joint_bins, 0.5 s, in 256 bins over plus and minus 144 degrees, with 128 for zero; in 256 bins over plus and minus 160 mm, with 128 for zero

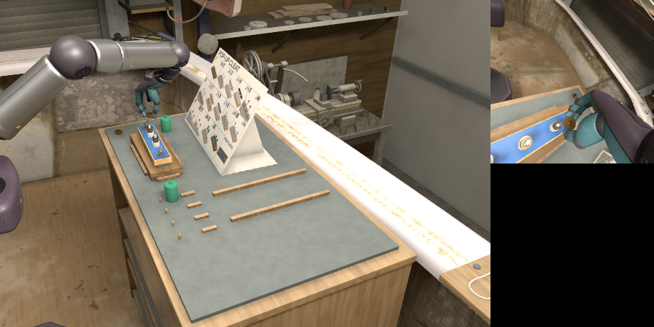R joints 6 55 41 59 3 84 -104, 563 220 154, 0 0 -100, -60 80 0, 19, tips 15 29 124, 24 62 126, 6 63 126, -10 43 56, -22 42 51. Torso joints 706. Base. Camera 266 -1140 792, 36 77 -52, 91 -42 0

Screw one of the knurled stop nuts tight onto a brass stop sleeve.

129 128 128 132 128 124 127 10 128 128 128 128 128 128 128 128 128 128 128 128 128 128 128 128 128 128 128
